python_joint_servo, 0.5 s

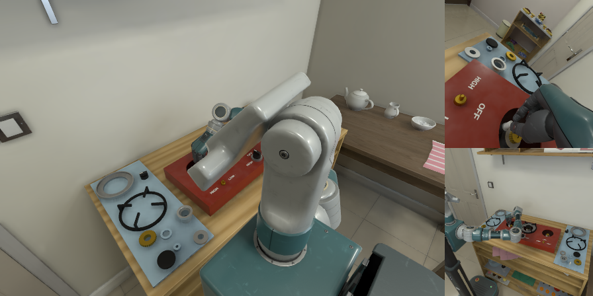R joints 71 64 -67 91 117 -76 -63, 517 -229 955, 1 7 -100, 9 99 7, 0, tips 15 40 125, 16 55 126, 6 44 74, -10 40 66, -21 39 59. Torso joints 658. Base. Camera -24 183 1558, 57 -55 -61, -71 -70 -4
arm.servo_j([1.247, 1.110, -1.171, 1.585, 2.050, -1.318, -1.094])
arm.gripper.move(0.000)
arm.move_thumb(0.015, 0.040, 0.125)
arm.move_index(0.016, 0.055, 0.126)
arm.move_middle(0.006, 0.044, 0.074)
arm.move_ring(-0.010, 0.040, 0.066)
arm.move_little(-0.021, 0.039, 0.059)
torso.move(0.658)
base.move(0.000, 0.000, 0.000)

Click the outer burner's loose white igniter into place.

arm.servo_j([1.228, 1.107, -1.174, 1.583, 2.045, -1.302, -1.106])
arm.move_thumb(0.015, 0.046, 0.123)
arm.move_index(0.017, 0.049, 0.124)
arm.move_middle(0.006, 0.044, 0.071)
arm.move_ring(-0.010, 0.040, 0.063)
arm.move_little(-0.020, 0.039, 0.056)
